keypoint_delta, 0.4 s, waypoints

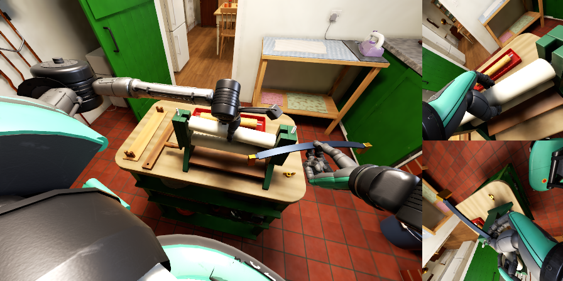R 257 311 245, -9 8 99, 0 100 -9, 0, tips 15 41 124, 23 56 125, 6 56 125, -10 43 56, -22 42 51. L 60 378 364, -2 100 0, -23 0 -97, 39, tips 15 -19 124, 24 -73 126, 6 -73 125, -10 -43 56, -22 -42 51. Base. Head 32 47. Camera 560, -1 75 66, 100 2 0

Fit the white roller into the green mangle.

R500499499499505500499496501t500506498i499495498m500495498r500499500l500500500 L500521499503501513497500488t500501500i500499500m500499500r500500500l500500500
